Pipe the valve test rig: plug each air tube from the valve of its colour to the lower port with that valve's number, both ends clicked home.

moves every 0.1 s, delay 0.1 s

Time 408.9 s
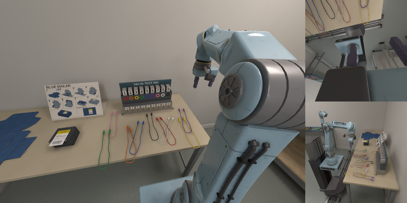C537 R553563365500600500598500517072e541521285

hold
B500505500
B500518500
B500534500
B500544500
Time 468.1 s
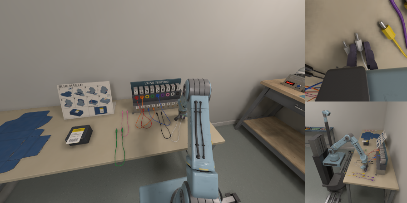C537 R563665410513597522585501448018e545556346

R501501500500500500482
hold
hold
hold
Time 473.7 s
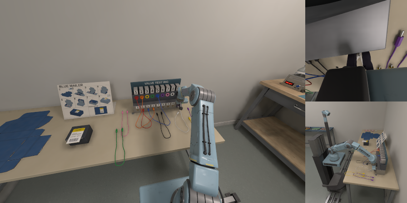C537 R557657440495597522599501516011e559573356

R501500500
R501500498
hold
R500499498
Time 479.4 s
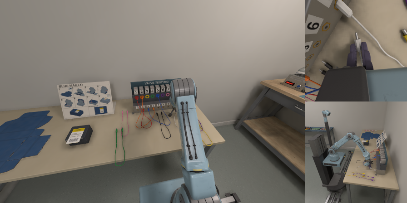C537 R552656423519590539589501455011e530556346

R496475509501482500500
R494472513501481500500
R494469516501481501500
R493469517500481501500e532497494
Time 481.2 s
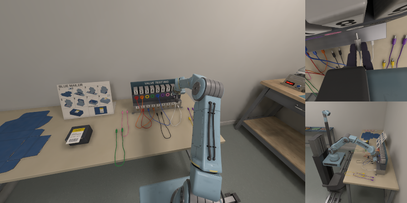C537 R545630442492589544599500516011e555556344

R498500508
R497500511
R498500515
R497500519501499500500
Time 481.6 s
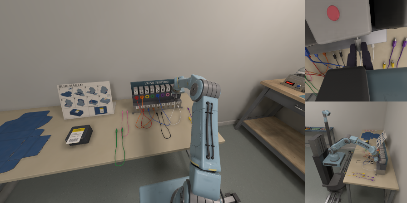C537 R544630445492590544599501516011e554559347

R496500521
R496501522
hold
hold
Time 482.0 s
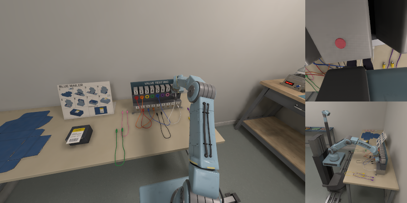C537 R544630449492591541599501516011e553563351

R499500508
R500500500
R500500498
R500500498
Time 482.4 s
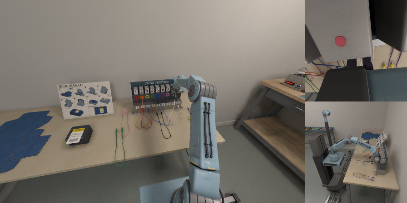C537 R544630447492590543599501517011e553561348

hold
hold
R500500498500500500514
hold
hold
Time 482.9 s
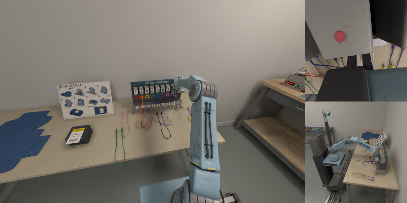C537 R544630447492589544599500517012e554560348

hold
hold
hold
R500493496
R498482490
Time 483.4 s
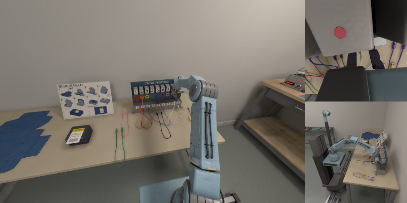C537 R544630447492589544599500517026e554560348

R489481481498501500500
R475494471494503499500
R465508464491505499500
R463514462492504499500
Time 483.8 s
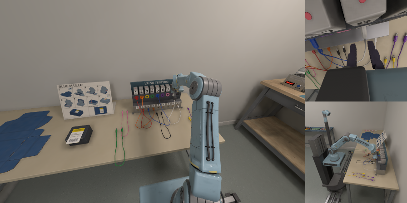C537 R539625439493591541599501515026e550553342

R466521466492504499500
R470532470491504499500
R480542480492504499500
R490550490
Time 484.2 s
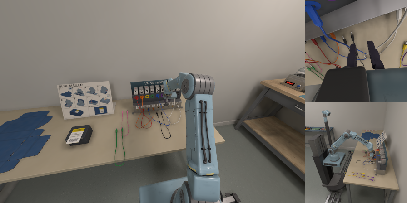C537 R524635424497595530600501508026e540548339

R491546496
R483535496
R482521496
R489509498
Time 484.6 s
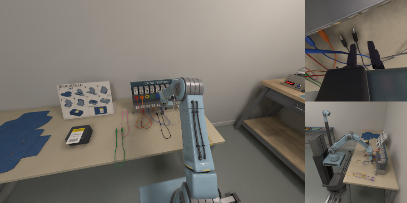C537 R519653421498596526600501506026e535555345

hold
hold
hold
hold
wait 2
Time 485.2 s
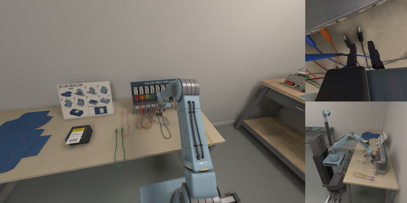C537 R516655420498596526600501506026e533556346

R501499501
hold
R500500500
hold
R499502499499499500500
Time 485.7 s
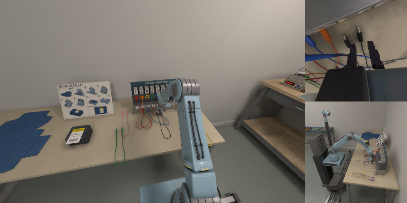C537 R516655420498596526600501506026e533556346

R494507497499496500500
R488513495500493500500
R481512494500491500500
R478509495500491500500
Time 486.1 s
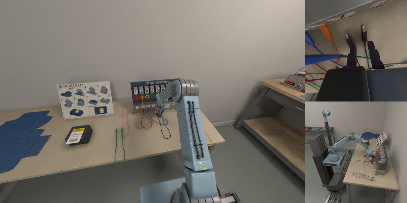C537 R513659419496597525599501513026e533557347

R483511497500493500500
R489515498500496500500
R497514499
R501509500
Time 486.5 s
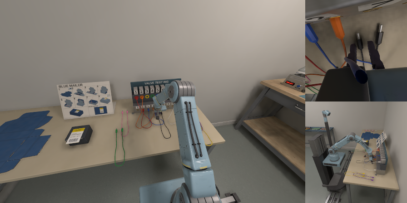C537 R506664418494597525598501522026e530560349

R503503501
hold
hold
hold
R500500500500500500474
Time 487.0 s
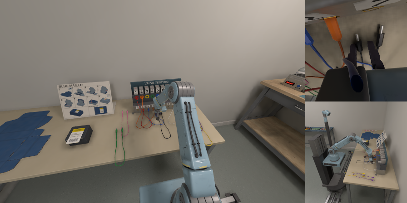C537 R507665418494597525598501522026e530561350

hold
hold
hold
hold
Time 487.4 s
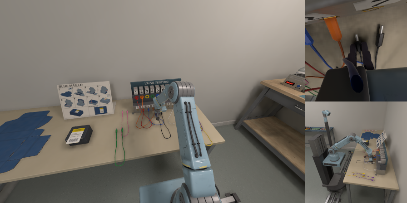C537 R507665418494597525598501522012e530561350

hold
R503494500
R508482501
R520477505500501500500e518490493
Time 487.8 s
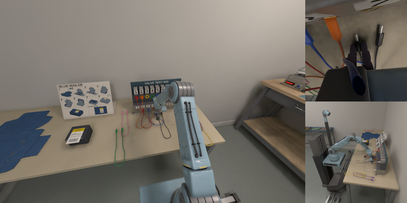C537 R508664418494597525598501522011e531561349

R537484509500502500500e528495497
R549493512500503500500e533500500
R552496513501503500500
R543498515501502500500
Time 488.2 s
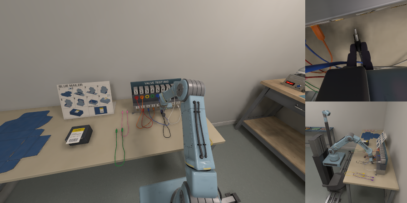C537 R522657421495597525598501519011e541558348

R530500518
R515501516500501500500
R505501508
hold
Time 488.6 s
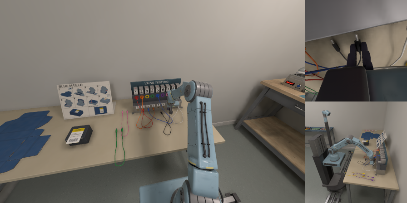C537 R535657428495596526599501517011e549562350

hold
hold
hold
R499500502
R498501505
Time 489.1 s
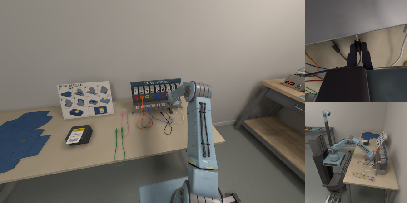C537 R535657429495596526599500517011e549562350

R498501507
R499501507
R498500511
R497500514
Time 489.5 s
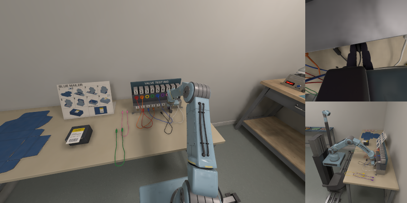C537 R534657432495596526599501517011e549564352

R497500518
R497500519
R497501517
R497500515
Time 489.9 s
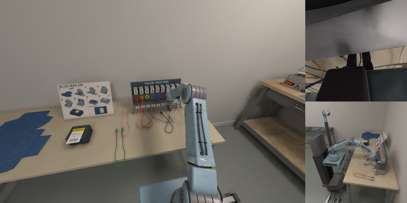C537 R534657436495597523599501516011e547568355

R499500507
R500500499
R501500497
hold
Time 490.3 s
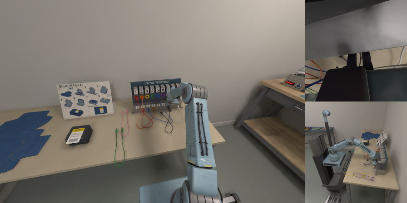C537 R534657434495597526599501517011e548567353

hold
R500499497500500500514
hold
hold
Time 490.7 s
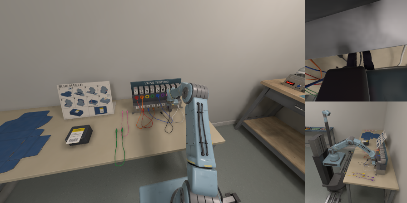C537 R534657434495596526599500517017e548566353

hold
R500499499
R498490494
R495482489501498500500
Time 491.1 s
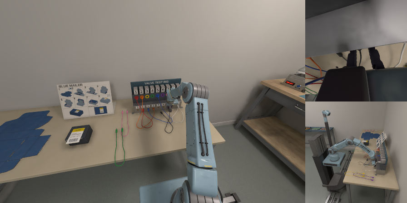C537 R534656433495596526599500517026e548565352

R488486485503493501500
R481496484506487503500
R476503484507484503500
R474505484508484503500
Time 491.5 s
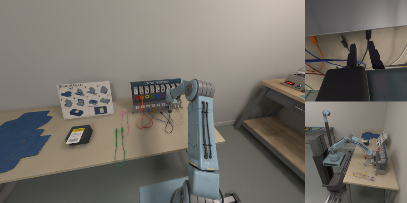C537 R528652427489594532595501530026e549558347

R474506485508485503500
R478506486506487503500
R486503491504492502500
hold
